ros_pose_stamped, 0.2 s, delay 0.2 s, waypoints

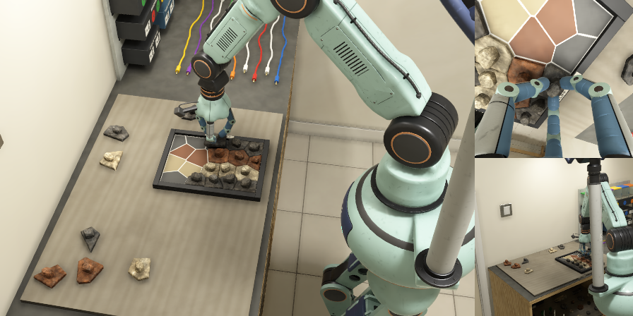R 459 -189 59, -1 -1 -100, 1 -100 1, 19, tips 0 -16 146, 15 9 145, -17 9 146. Base. Camera 222 876 1145, 11 -67 -73, -99 -17 1
pose: {position: {x: 0.4587, y: -0.1894, z: 0.0591}, orientation: {x: 1.000, y: 0.004, z: -0.003, w: 0.005}}
gripper: {position: 0.0193}
thumb: {thumb_x: 0.0000, thumb_y: -0.0157, thumb_z: 0.1455}
index: {index_x: 0.0152, index_y: 0.0092, index_z: 0.1454}
middle: {middle_x: -0.0170, middle_y: 0.0093, middle_z: 0.1458}
base: {forward: 0.0000, left: 0.0000, turn_left: 0.000}

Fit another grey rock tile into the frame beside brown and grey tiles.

pose: {position: {x: 0.4593, y: -0.1893, z: 0.0542}, orientation: {x: 1.000, y: 0.004, z: -0.002, w: 0.005}}
gripper: {position: 0.0046}
thumb: {thumb_x: 0.0000, thumb_y: -0.0045, thumb_z: 0.1400}
index: {index_x: 0.0012, index_y: 0.0006, index_z: 0.1374}
middle: {middle_x: -0.0036, middle_y: -0.0003, middle_z: 0.1387}
base: {forward: -0.0005, left: 0.0004, turn_left: 0.000}
